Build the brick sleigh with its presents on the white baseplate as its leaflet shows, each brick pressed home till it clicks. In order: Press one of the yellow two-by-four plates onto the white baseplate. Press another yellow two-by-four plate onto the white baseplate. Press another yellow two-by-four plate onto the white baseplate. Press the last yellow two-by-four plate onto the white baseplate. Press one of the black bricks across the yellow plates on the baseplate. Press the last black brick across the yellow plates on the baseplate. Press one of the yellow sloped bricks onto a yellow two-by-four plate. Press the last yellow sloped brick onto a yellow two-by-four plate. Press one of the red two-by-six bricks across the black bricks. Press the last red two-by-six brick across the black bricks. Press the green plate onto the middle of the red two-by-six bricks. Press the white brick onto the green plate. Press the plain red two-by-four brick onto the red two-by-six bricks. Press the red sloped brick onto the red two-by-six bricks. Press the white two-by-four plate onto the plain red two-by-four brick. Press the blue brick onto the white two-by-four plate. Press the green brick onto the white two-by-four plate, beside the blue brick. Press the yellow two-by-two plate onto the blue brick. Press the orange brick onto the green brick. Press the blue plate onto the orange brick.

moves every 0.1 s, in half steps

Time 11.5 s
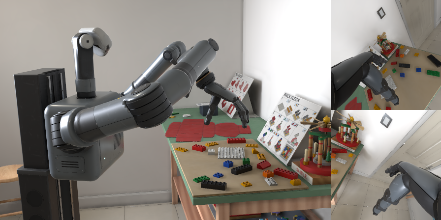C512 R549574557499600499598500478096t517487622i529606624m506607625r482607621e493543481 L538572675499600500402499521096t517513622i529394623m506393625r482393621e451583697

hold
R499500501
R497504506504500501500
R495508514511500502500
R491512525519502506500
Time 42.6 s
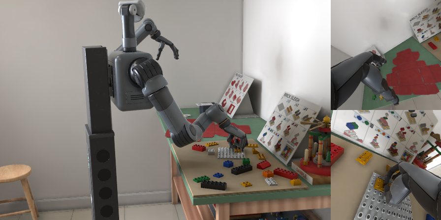C512 R586650718501600501595499470000t517537604i525554605m506544565r487541558e519608646 L503544838500600500404500472096t517513622i529394623m506393625r482393621e416555816

R500486497t500493503i501508503m500500506r500499506
R499474499t500492503i501510503m500501507
R499476499m500500506r500499505
hold
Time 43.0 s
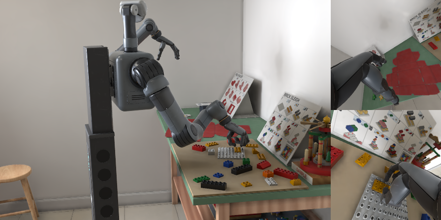C512 R586646718500600500595500470008t517529607i525564609m506544573r487540565e519607646 L503544838499600500404499472096t517513622i529394623m506393625r482393621e416555816

Rr500500502
hold
hold
hold
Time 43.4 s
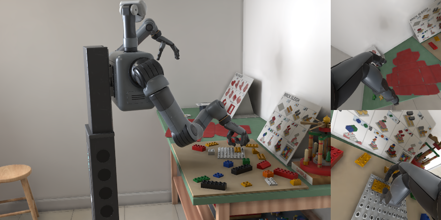C512 R586646718500600500595500470009t517528608i526564609m506544575r487540567e519607646 L504544838499600500404499472096t517513622i529394623m506393625r482393621e416555816

R511490488499500499500
R526484475500498497500t500497500i500503500
R546484455500498497500t500492500i501508500
R562490440500496497500t500489500i501510500
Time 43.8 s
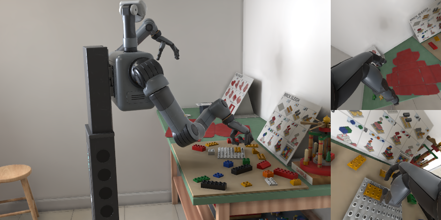C512 R592643712501600499596499471014t517525608i526568609m506544575r487540567e521606643 L503544838499600500404499472096t517513622i529394623m506393625r482393621e416555816

R567498434498496496500i501508500e519482458
R563506436498498496500e518482459
R554510446500498497500
R542510460500498497500
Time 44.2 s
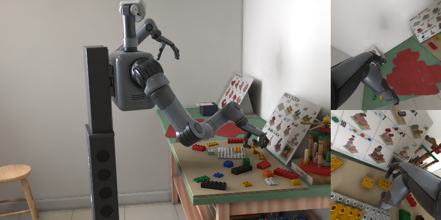C512 R605644699503600498596496473026t517517608i527576609m506544575r487540567e524603635 L504544838499600500404499472096t517513622i529394623m506393625r482393621e416555816

R528508474500498497500
R516506485
R507502493
hold
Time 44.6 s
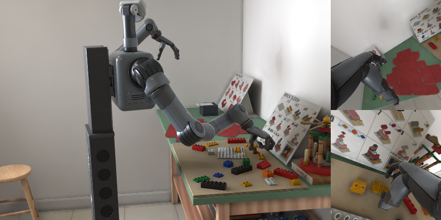C512 R610645695504600498596496474026t517517608i527576609m506544575r487540567e525602633 L503544838499600500404499472096t517513622i529394623m506393625r482393621e416555816

hold
hold
hold
R499508499499498499500
R500516497499496499500
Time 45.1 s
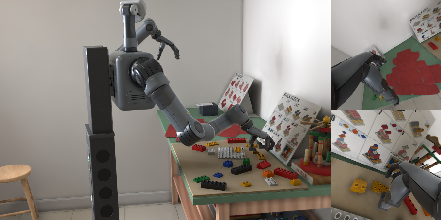C512 R610646695505600498597495475026t517517608i527576609m506544575r487540567e525602633 L503544838499600500404499472096t517513622i529394623m506393625r482393621e416555816

R501526499
R500532500t500503500i500497500
R500530500t500505500i499495500
R500520500
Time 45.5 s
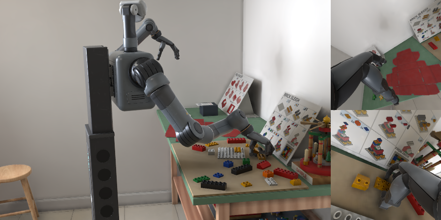C512 R610653695505600498597495476021t517520608i526572609m506544575r487540567e524603633 L503544838499600500404499472096t517513622i529394623m506393625r482393621e416555816

Rt500503500i500495500
Rt500502500i500495500
Rt500502500i499495500
Rt500503500i499495500
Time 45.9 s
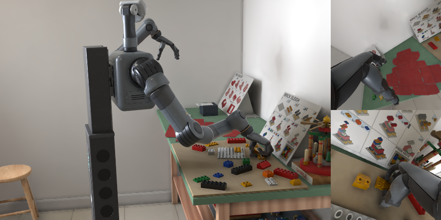C512 R610653695505600498597495476016t517523608i526566609m506544575r487540567e524603633 L503544838499600500404499472096t517513622i529394623m506393625r482393621e416555816

Rt500502500i500499500
Rt500501499i500498499m500500499r500500499
Rm500500497r500500497
Rt501503499i500496499
Rm500500497r500500497
Rm500500497r500500497
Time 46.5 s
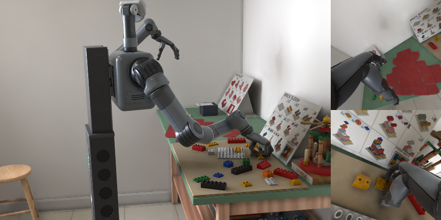C512 R610653695505600498597494476014t517524608i526566609m506544571r487540563e524603633 L503544838499600500404499472096t517513622i529394623m506393625r482393621e416555816

Rm500500497
hold
Rt500501499m500500498r500501499
R501500499
R501496499
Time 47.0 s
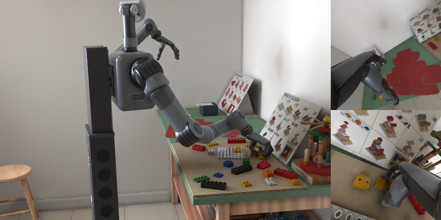C512 R610653695505600498597495476014t517524608i526566609m506544568r487541561e524603633 L503544838499600500404499472096t517513622i529394623m506393625r482393621e416555816

R500492500
R500480500
R500468500
R488464508
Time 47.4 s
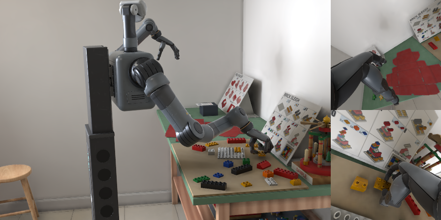C512 R609647695505600498597495476014t517524608i526566609m506544568r487541561e524603633 L503544838499600500404499472096t517513622i529394623m506393625r482393621e416555816

R470470519500502500500
R449482532500504500500e489508506
R428492548500504500500e482514514
R415498556500504500500e476520524
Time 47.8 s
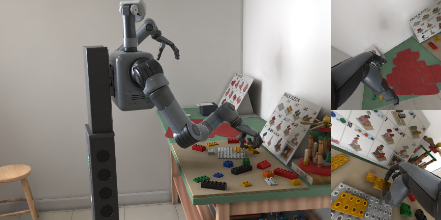C512 R597644703505600498596494473014t517524608i526566609m506544568r487541561e521605634 L503544838499600500404499472096t517513622i529394623m506393625r482393621e416555816

R414500557499506501500e473520530
R415500556499506501500
R419502554500506503500
R429506546
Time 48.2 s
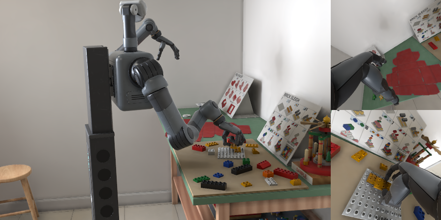C512 R578644715505600498595495469014t517524608i526566609m506544568r487541561e515609641 L503544838499600500404499472096t517513622i529394623m506393625r482393621e416555816

R441506539500502500500
R458510526500502500500
R474518517
R486516509
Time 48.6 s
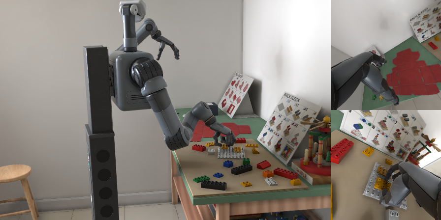C512 R570647720505600498595495468014t517524608i526566609m506544568r487541561e511611645 L503544838499600500404499472096t517513622i529394623m506393625r482393621e416555816

hold
hold
R500500500
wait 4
R501502499506498500500
R501504499511494499500
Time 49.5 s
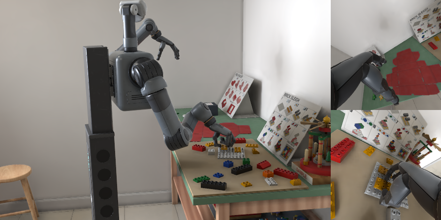C512 R570648720505600499595495469014t517524608i526566609m506544568r487541561e510611645 L503544838499600500404499472096t517513622i529394623m506393625r482393621e416555816

R500506497511494499500
R499506499508496500500
R500506500
R503508497
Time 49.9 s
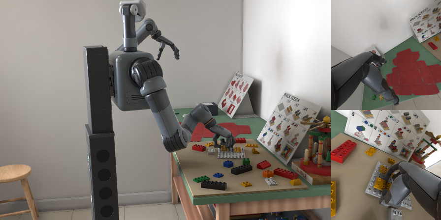C512 R570649721505600506596497472014t517524608i526566609m506544568r487541561e509612642 L503544838499600500404499472096t517513622i529394623m506393625r482393621e416555816

R503508497e507498495
R503506497
R501506499
hold
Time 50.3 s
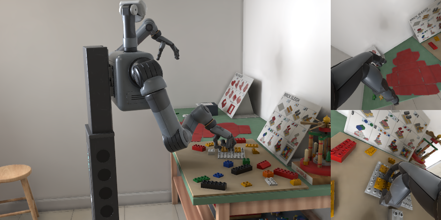C512 R570650720505600506596497472014t517524607i526566609m506544568r487541561e510611641 L503544838499600500404499472096t517513622i529394623m506393625r482393621e416555816

R501506499
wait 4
R500504497t500501500i500498499
R500500497t500501500i500499500
Rt500499500i500501500
R500500500t500498500i500502500
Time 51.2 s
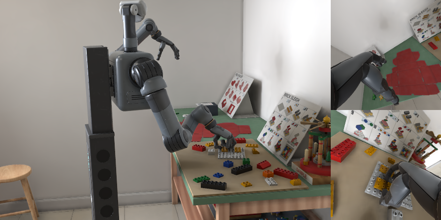C512 R570650720505600506596497472015t517524607i526566609m506544568r487541561e510611641 L503544838499600500404499472096t517513622i529394623m506393625r482393621e416555816

R500496500t500496500i500503500
R500492500t500503500i500496500m500500507r500499506
R500488500t500510500
R500486500t500512500i499494500
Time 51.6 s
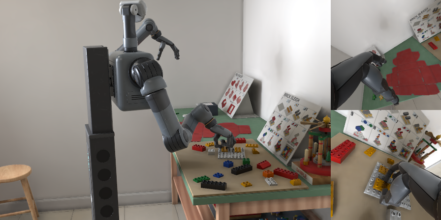C512 R570648720505600506596497471009t517528608i525564609m506544574r487540566e510611641 L503544838499600500404499472096t517513622i529394623m506393625r482393621e416555816

R501488501495500503500i499494500
R500492503492500506500t500496500i500498499
R499496501492500506500t501497499i500496498m500500498r500500498
R500500500493500505500t500499500i500498500m500500501r500500501
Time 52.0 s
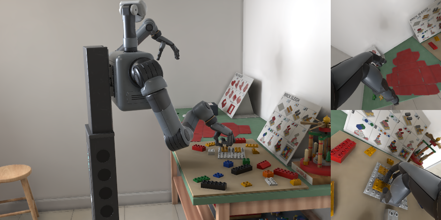C512 R570647720501600500596499472005t518530607i525559608m506544574r487540566e511611643 L503544838499600500404499472096t517513622i529394623m506393625r482393621e416555816

Rt500503500m500500501r500500501
R501502499499500501500t500504500r500500501
R500506500t500501499i500499499
R500508500t500503499i500497498m500500497r500500497
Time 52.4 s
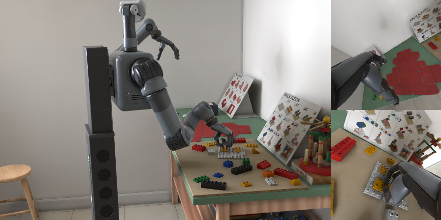C512 R570647720500600499596500472001t518533607i525557608m506544575r487540567e512611644 L503544838499600500404499472096t517513622i529394623m506393625r482393621e416555816

R500512500t499500500i500500499m500500499r500500499
R500516500t500502500i500499500m500500499
R499522499t500501501i500502501m500500502r500500502
R500532497i500502502
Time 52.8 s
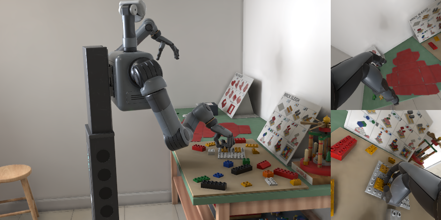C512 R570649720501600500596499472000t517535606i525556607m506544574r487540566e511611644 L503543838499600500404499472096t517513622i529394623m506393625r482393621e416555816

R501534499
R501538499i500503503
Rt500499504
hold
Ri500504504
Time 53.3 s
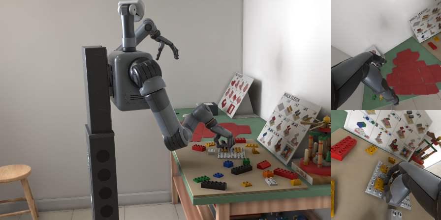C512 R570650720502600501596498472000t517536605i525556606m506544575r487540567e511611644 L502543837500600500404500472096t517513622i529394623m506393625r482393621e416555816

Rt500498505
Rt500498506i500504505
Ri500505505
Rt500497506i500505505
Rt501496506i501505506
R503536497t501491507i501510506
R503524497t501487506i501514505
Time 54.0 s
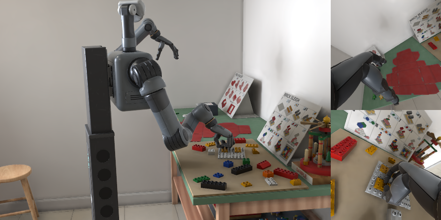C512 R570649720502600501596498472000t517536606i525557608m506544575r487540567e511611644 L502543837500600500404500472096t517513622i529394623m506393625r482393621e416555816

R503510497t501486506i501515505
R501494499t501485505i501514504e508496500
R497480500t500486505i500503500
R496482499i499495497
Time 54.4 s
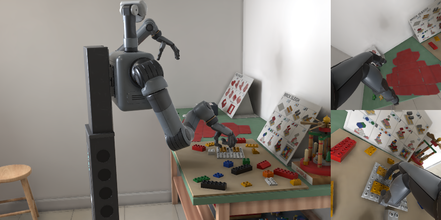C512 R570646720500600499596500472020t518521612i526571612m506544575r487540567e512611644 L504544838499600500404499472096t517513622i529394623m506393625r482393621e416555816

Rt499503498i499493497
Rt499507496
Rt499507496
Rt500504498 L503502500
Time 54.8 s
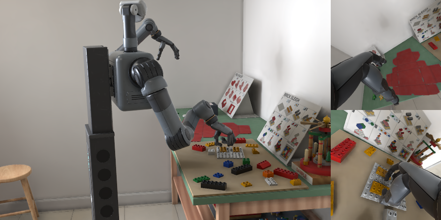C512 R570646720500600499596500472011t517527608i526565609m506544575r487540567e512611644 L503544838499600500404499472096t517513622i529394623m506393625r482393621e416555816

hold
R503498500500496500500i500499500
R509496505500490500500 L499500499
R518494510500482500500t500493500i501507500
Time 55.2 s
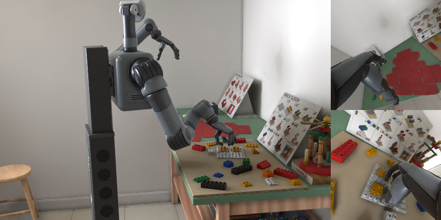C512 R572645721500600499597500477010t518528608i526564609m506544575r487540567e513610644 L503544838499600500404499472096t517513622i529394623m506393625r482393621e416555816

R526492513501472499500t500489500i501511500 L500500500
R532488515500466497500
R532484518500462497500
R532486518500462500500
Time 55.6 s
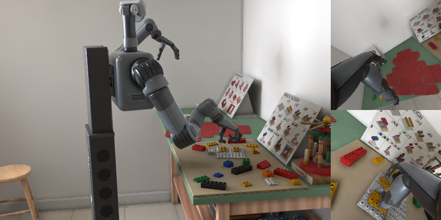C512 R578643724502600499600498503025t517518608i527575609m506544575r487540567e518607641 L503544838499600500404499472096t517513622i529394623m506393625r482393621e416555816

R533490517500462500500
R533494517501464499500e532478483
R533496517501464499500
R535498518501462499500
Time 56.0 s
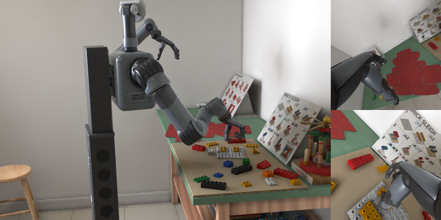C512 R586642728502600499595498531025t518518608i527575609m506544575r487540567e525603638 L503544838499600500404499472096t517513622i529394623m506393625r482393621e416555816

R535500518503462500500
R532500518503462500500
R532498518501464499500
R533498517501464499500
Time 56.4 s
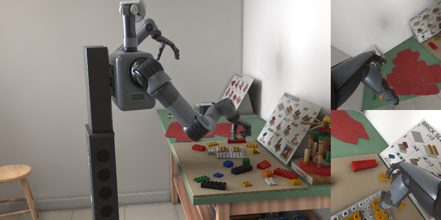C512 R593642732502600501583498556025t518518608i527575609m506544575r487540567e531598637 L503544838499600500404499472096t517513622i529394623m506393625r482393621e416555816

R533500517501462499500
R532502518501462499500
R533502517501464499500
R533506517503464500500
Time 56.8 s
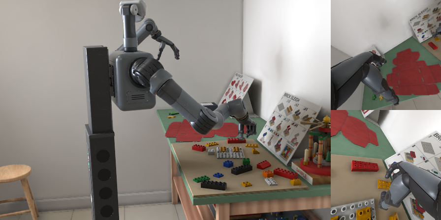C512 R601642736503600502563497577025t518518608i527575609m506544575r487540567e538592638 L503544838499600500404499472096t517513622i529394623m506393625r482393621e416555816

R531512517501464501500
R526512516501468499500
R522510514501474499500
R516510509500482500500
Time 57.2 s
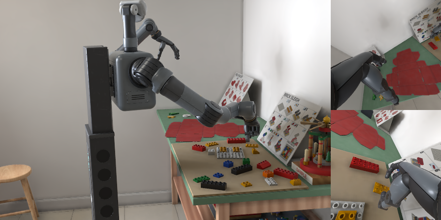C512 R607645740502600503543496590025t518518608i527575609m506544575r487540567e545585644 L503544838499600500404499472096t517513622i529394623m506393625r482393621e416555816

R512506505500488500500
R506504503501492499500
hold
hold
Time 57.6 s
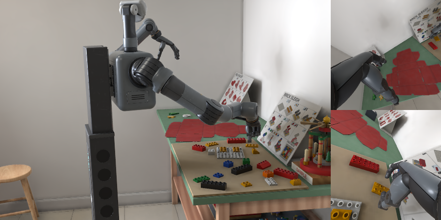C512 R607646740503600504540496592025t518518608i527575609m506544575r487540567e545584645 L503544838499600500404499472096t517513622i529394623m506393625r482393621e416555816

hold
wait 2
R501506496
R501516493
R501528496
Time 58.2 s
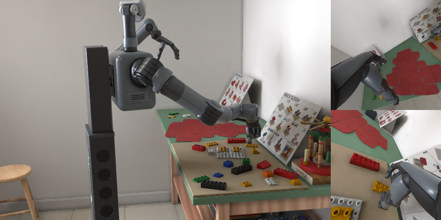C512 R608648739503600504540496591025t518518608i527575609m506544575r487540567e545584645 L503544838499600500404499472096t517513622i529394623m506393625r482393621e416555816

R500534500t500503500i500497500
R500530500t500505500i500495500
R500520500i500495500
Rt500503500i500495500
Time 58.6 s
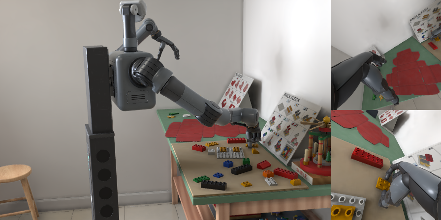C512 R608653739503600504540496592019t517521608i526570609m506544575r487540567e544586647 L503544838499600500404499472096t517513622i529394623m506393625r482393621e416555816

R499504499i500495500
Rt500502500i500495500
Rt500503500i500495500
Rt500499500i500499499
Rt500502499i500498498m500500498r500500498
Rm500500497r500500497
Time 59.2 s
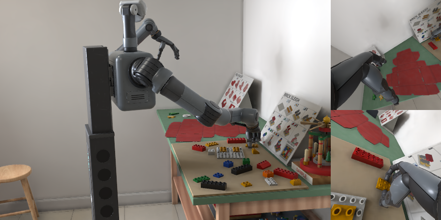C512 R608653739503600504540496592016t517522607i526565609m506544575r487540567e544586647 L503544838499600500404499472096t517513622i529394623m506393625r482393621e416555816

Ri500497499m500500497r500500497
Rt501502500m500500497r500500497
R500502500m500500497r500500497
Rm500500497
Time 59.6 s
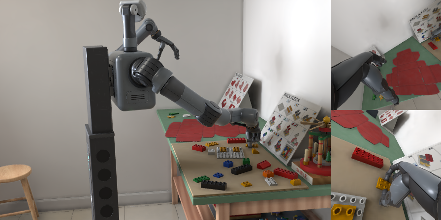C512 R607653739503600504540496592015t517524608i526566609m506544571r487540562e544586647 L503544838499600500404499472096t517513622i529394623m506393625r482393621e416555816

R500500500
R500498500t500501499m500500498r500501499
R500494500
R500486500
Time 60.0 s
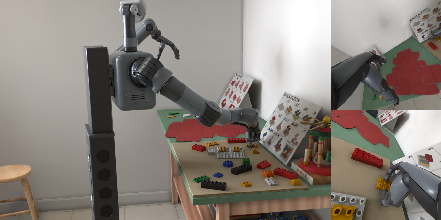C512 R607653739502600504540496591015t517524607i526566609m506544568r487541561e544586647 L503544838499600500404499472096t517513622i529394623m506393625r482393621e416555816

R499472499500498500500e509486487
R496460496500494500500
R485466487500482500500
R478476480500472500500
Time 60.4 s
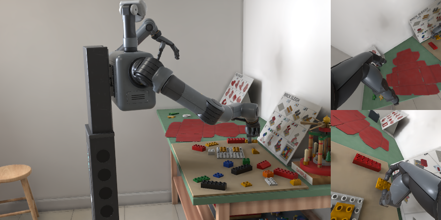C512 R605646737502600504531496595015t517524607i526566609m506544568r487541561e546582641 L503544838499600500404499472096t517513622i529394623m506393625r482393621e416555816

R473486476500466500500
R470494473500462500500
R469500472500462500500
R469500472499462501500
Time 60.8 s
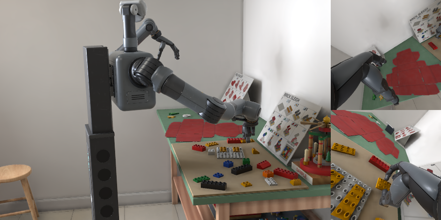C512 R600644732502600504508496600015t517524607i526566609m506544568r487541561e547580636 L503544838499600500404499472096t517513622i529394623m506393625r482393621e416555816

R469500475500462503500
R470500473500462503500
R469502472499462501500
R469500472500462500500
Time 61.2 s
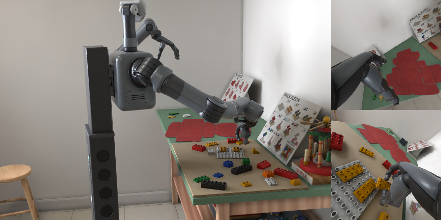C512 R593644726500600504479496598015t517524607i526566609m506544568r487541561e547579634 L503544838499600500404499472096t517513622i529394623m506393625r482393621e416555816

R469500472500460500500
R469500472499462501500
R469500475499462501500
R469500475499462501500
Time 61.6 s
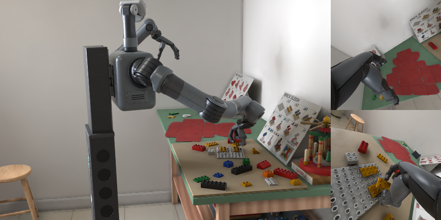C512 R586644720498600504451496587015t517524607i526566609m506544568r487541561e547579632 L503544838499600500404499472096t517513622i529394623m506393625r482393621e416555816

R469500475499462501500
R469500472500462500500
R469500472500462500500
R467500473499462501500e507490498
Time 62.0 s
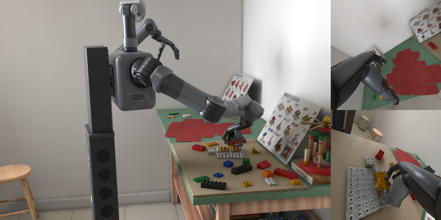C512 R579644714497600504428496570015t517524607i526566609m506544568r487541561e547578631 L503544838499600500404499472096t517513622i529394623m506393625r482393621e416555816

R469500475499462501500
R470500473499462501500
R469500475499464501500
R470502476499466499500
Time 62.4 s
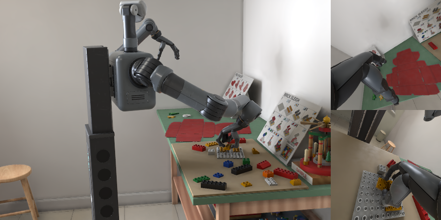C512 R572644708496600502412495547015t517524607i526566609m506544568r487541561e548577630 L503544838499600500404499472096t517513622i529394623m506393625r482393621e416555816

R476502479499470499500
R481504483499476501500
R487510488499484501500
R491516495500490500500
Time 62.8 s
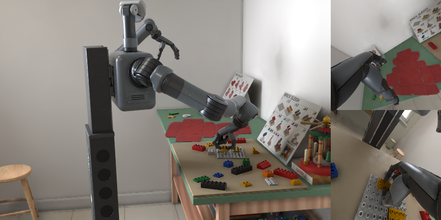C512 R568646704495600501405495530015t517524607i526566609m506544568r487541561e547577630 L503544838499600500404499472096t517513622i529394623m506393625r482393621e416555816

R497512497
hold
hold
hold
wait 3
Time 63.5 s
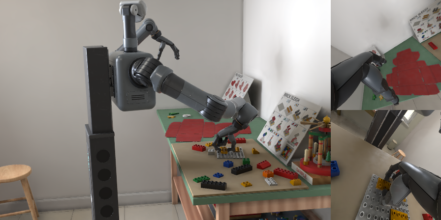C512 R567647704495600501404495528015t517524607i526566609m506544568r487541561e547577630 L503544838499600500404499472096t517513622i529394623m506393625r482393621e416555816

R499506499497496500500
R498512496497494500500
R497514497
R497510500
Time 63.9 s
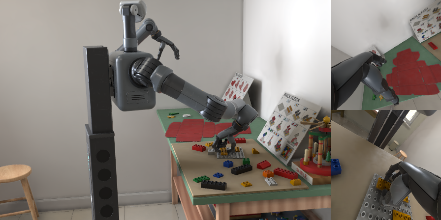C512 R567649704495600499403496525015t517524607i526566609m506544568r487541561e547578632 L503544838499600500404499472096t517513622i529394623m506393625r482393621e416555816

R497508503
R497506503
R499506501
hold
hold
